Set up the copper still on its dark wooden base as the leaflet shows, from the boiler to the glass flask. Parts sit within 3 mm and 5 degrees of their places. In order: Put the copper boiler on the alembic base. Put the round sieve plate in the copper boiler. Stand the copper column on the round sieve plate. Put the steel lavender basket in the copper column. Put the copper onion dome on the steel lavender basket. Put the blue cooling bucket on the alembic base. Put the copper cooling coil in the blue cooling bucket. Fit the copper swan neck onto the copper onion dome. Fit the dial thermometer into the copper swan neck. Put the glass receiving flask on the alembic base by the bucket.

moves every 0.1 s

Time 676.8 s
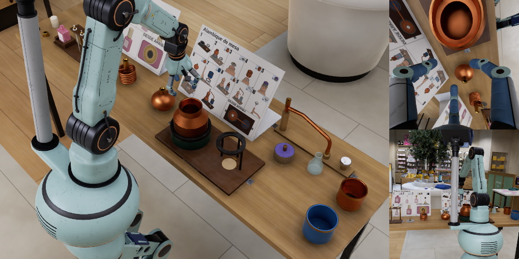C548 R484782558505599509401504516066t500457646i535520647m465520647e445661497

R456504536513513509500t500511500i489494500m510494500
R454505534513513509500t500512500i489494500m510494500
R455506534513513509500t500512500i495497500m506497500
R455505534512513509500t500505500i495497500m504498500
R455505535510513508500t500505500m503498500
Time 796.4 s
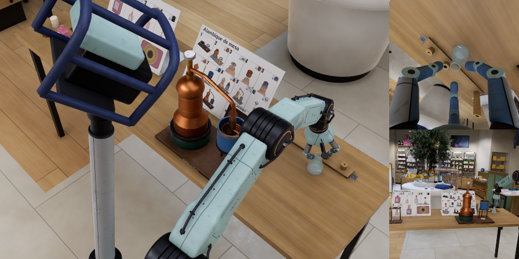C548 R606803494523596513414514549050t500467647i528516647m471517647e542704425

hold
R500505501
R500511502
R500516502
R501517501
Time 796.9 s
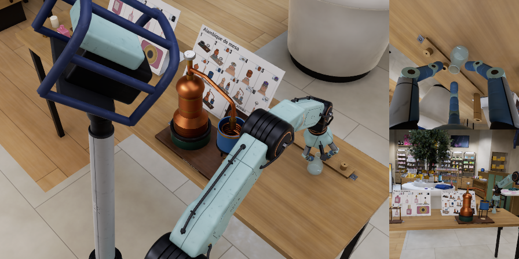C548 R606807495523596513414514550050t500467647i528516647m471517647e543706426

R501516500
R500512500
R499507500
hold
hold
hold
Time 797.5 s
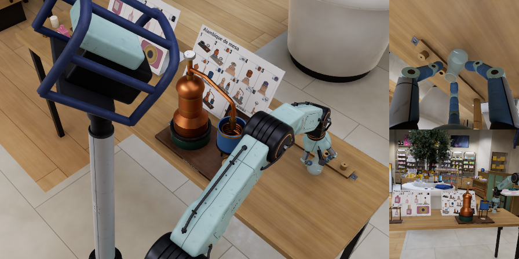C548 R606812495523596513414514550050t500467647i528516647m471517647e544709427

hold
Rt500505500i496497500m505497500
hold
Rt500505500i495497500m505497500
Rt500505500i495498500m505497500
Rt500505500i495498500m505497500
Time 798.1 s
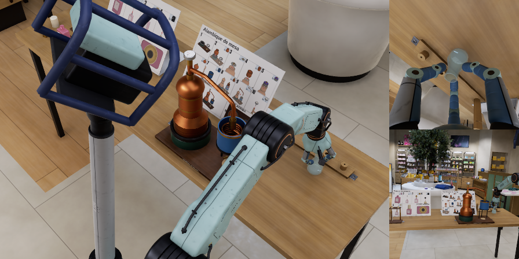C548 R606812495523596513414514550037t500473647i523513647m477513647e544709427

Rt500505500i495498500m505497500
Rt500505500i495497500m505497500
Rt500505500i496497500m505497500
Rt500503500i495497500m505497500
Rt500499500i495497500m501499500
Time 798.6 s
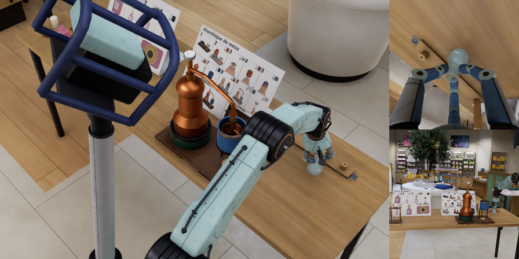C548 R606812495523596513414514550024t500479647i516510647m483510648e544709427

Ri495497500m500500499
Rt500505498i497498498m506496497
Rt500510497i494496496m511494495
Rt500511496i493496495m512493495
R499497499m510493495
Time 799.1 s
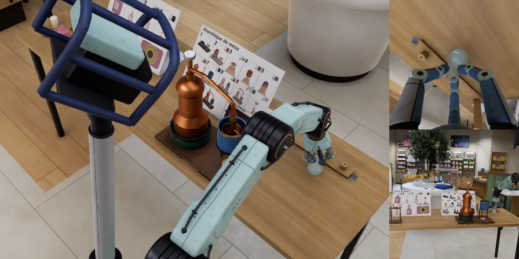C548 R606812495523596513414514550021t500480647i514508646m484510647e544709427

R495491498
R485488495m509492495
R471490489499499501500
R459491484498499502500
R451491482498499503500t500510496i491494496m511491494
